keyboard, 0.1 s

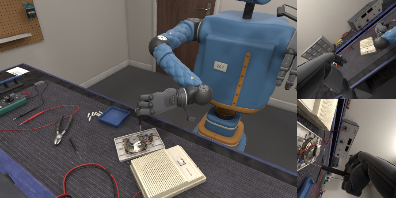R -38 404 569, -84 29 46, -54 -28 -80, 0, tips 18 33 108, 25 55 109, 6 45 63, -14 43 56. L 403 268 532, 0 100 0, 55 0 83, 96, tips 17 13 122, 29 -106 123, 6 -107 125, -18 -107 121. Camera 548, 0 55 83, 100 0 0

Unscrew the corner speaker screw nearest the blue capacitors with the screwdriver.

-
